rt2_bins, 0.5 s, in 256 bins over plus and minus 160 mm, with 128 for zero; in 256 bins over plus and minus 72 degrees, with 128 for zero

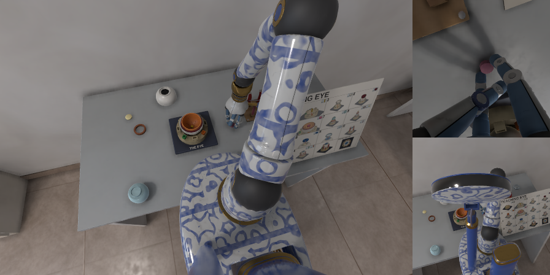R 397 -98 27, -10 5 -99, -67 74 11, 35, tips 0 34 129, 21 11 156, -16 8 156. Base. Head -15 64. Camera 1 135 762, 42 -11 -90, -26 -97 0

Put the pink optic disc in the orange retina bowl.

0 128 128 131 128 128 128 195 128 128 128 128 128 128 129 127 127 128 128 128 128 128
